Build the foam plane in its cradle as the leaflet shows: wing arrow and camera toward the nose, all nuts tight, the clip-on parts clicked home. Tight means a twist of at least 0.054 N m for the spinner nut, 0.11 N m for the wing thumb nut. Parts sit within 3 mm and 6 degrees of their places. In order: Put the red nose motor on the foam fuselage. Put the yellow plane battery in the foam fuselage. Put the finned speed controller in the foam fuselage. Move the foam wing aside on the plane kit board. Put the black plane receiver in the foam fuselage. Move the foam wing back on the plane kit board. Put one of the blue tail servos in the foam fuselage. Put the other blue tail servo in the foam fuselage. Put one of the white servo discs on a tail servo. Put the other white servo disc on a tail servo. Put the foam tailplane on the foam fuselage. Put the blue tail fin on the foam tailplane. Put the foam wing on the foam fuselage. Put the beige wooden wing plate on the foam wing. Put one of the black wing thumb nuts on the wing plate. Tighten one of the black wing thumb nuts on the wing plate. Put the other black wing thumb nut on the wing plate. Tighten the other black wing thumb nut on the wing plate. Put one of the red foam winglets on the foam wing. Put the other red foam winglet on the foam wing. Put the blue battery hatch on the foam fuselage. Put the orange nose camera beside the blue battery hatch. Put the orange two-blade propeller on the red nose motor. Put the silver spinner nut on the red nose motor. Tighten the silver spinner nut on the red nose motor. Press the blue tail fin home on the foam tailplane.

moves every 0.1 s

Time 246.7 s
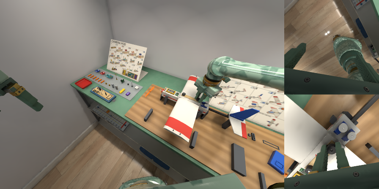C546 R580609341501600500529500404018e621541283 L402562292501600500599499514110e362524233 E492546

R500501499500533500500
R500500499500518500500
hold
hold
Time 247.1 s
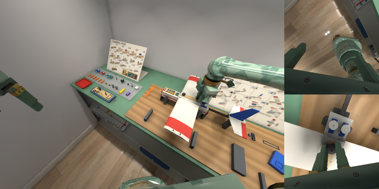C546 R581609341501600500498500400018e621540283 L402562292501600500599499514110e362524233 E492546

hold
R500501499500500500510
R500501499499500500509
hold
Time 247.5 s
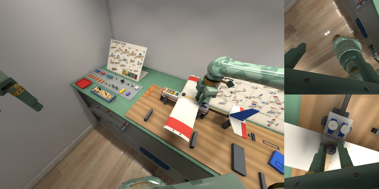C546 R580609341501600499498499400027e621540283 L402562292501600500599499514110e362524234 E492546

R500499500
R500499500501494500500
R500499500501483500500
R500499500500469500500
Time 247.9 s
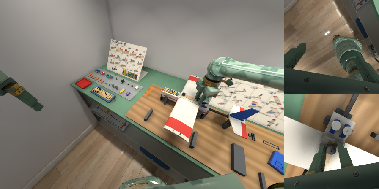C546 R580609341501600500515500401027e621541283 L402562292501600500599499514110e362524234 E492546

R500499500500455500500
R500500499500447500500e500501500
R500499499500445500500
R500499500500445500500
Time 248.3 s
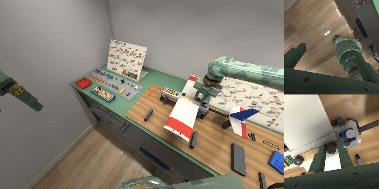C546 R580608341501600500579499439027e621541283 L402562292501600500599499514110e362524234 E492546

R500499500500444500500
R500500500500444500500
R500499499500445500500
R500499499501445500500
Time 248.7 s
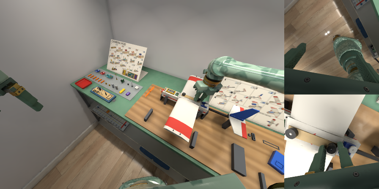C546 R580608341500600500599500516027e621543283 L402562292501600500599499514110e362524233 E492546

R500499499501444500500
R500499500500444499500
R500500500500445499500e499500501
R500500500500445500500
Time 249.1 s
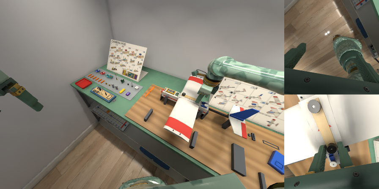C546 R580609341500600500556500583027e621545282 L402563292501600500599499514110e362524233 E492546

R500499500500445500500
R500500499500444500500
R500499500501444500500
R501499500501445500500
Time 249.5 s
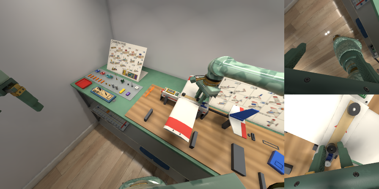C546 R580608341500600500478500598027e621546282 L402563292501600500599499514110e362524234 E492546

R500499499501444500500
R500499499500444500500
R500499500500445499500
R500499500501445499500e500501500
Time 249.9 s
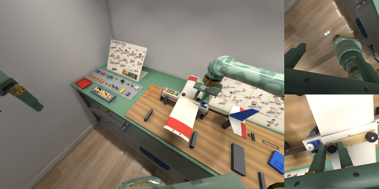C546 R580608341501600499414501551027e621548282 L402563292501600500599499514110e362524234 E492546

R500500500501444500500
R500499499500444500500
R500499499500444500500
R500499500501445500500
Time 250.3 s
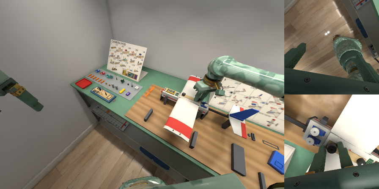C546 R580608341501600499404500472027e621550282 L402563292501600500599499514110e362524233 E492546

R500500500501445500500
R500500499500450500500
R500499499500462500500
R500499500500476500500
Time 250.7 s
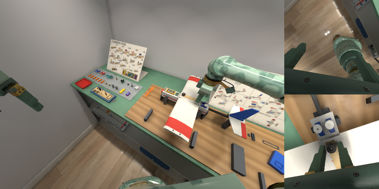C546 R580608341501600500441500420027e621551282 L402563292501600500599499514110e362524234 E492546

R501500500500489500500
hold
hold
hold
R500499499500500500487
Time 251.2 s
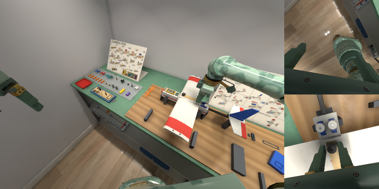C546 R581608341501600499445500416027e621552282 L402563292501600500599499514110e362524234 E492546

hold
hold
hold
R500499500500506500500
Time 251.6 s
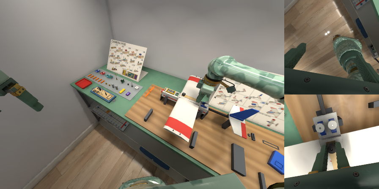C546 R581608341501600499445500417018e621552282 L402563292501600500599499514110e362524234 E492546

R500500500500517500494e500495501
R500500500500531500500
R500500499500545500500
R500500499500552500500
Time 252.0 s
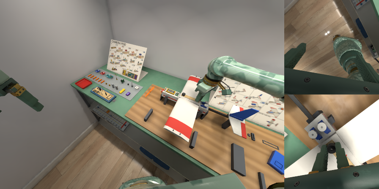C546 R580608341501600500410500456018e621550282 L402563292501600500599499514110e362524234 E492546

R500500500500555500500
R500500500500555500500
R500500500500555500500
R500500500500556501500
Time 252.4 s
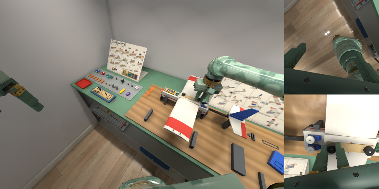C546 R580608341501600500406501534018e621549282 L402563292501600500599499514110e362524234 E492546

R500500500500556501500
R500500499500555500500
R501500499500555500500
R501500499499556501500e501493500
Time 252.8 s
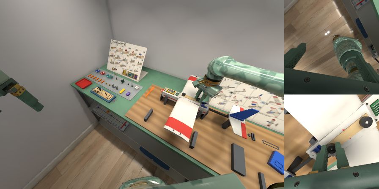C546 R580608341501600500460500592018e621548282 L402563292501600500599499514110e362524233 E492546

R501500499499556501500
R501500499500556500500
R501500499500555500500
R501500499499555500500
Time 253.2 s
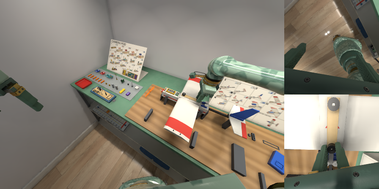C546 R580608341501600500539499592018e622545282 L402562292501600500599499514110e362524233 E492546

R501500499499556501500
R501500498499556501500
R501500498499555500500
R501500498499555500500
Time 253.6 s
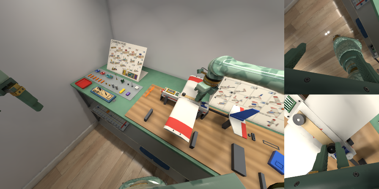C546 R580608341501600500590499543018e621544282 L402562292501600500599499514110e362524233 E492546

R501500498499556500500
R501500498499556500500e499493502
R501500498499555501500
R500500498500555501500
